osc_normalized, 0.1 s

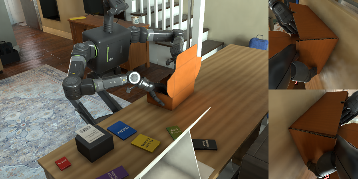R 596 -93 29, 75 -3 -66, -7 99 -11, 7, tips 15 30 123, 21 53 123, 5 52 124, -13 52 122, -28 54 109. L 569 146 36, 68 8 -72, -9 100 3, 9, tips 14 -45 122, 20 -69 124, 4 -69 123, -12 -73 122, -28 -75 109. Base. Camera 1282 -980 728, -63 61 -48, 72 69 -6

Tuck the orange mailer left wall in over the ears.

[0.000, 0.000, 0.000, 0.000, 0.000, 0.000, 1.00, 0.000, 0.000, 0.000, 0.000, 0.000, 0.000, 0.000, 0.000, 0.000, 0.000, 0.000, 0.000, 0.000, 0.000, 0.000, 0.000, 0.000, 0.000, 0.000, 0.000, 0.000, 1.00, 0.000, 0.000, 0.000, 0.000, 0.000, 0.000, 0.000, 0.000, 0.000, 0.000, 0.000, 0.000, 0.000, 0.000, 0.000, 0.000, 0.000, 0.000]
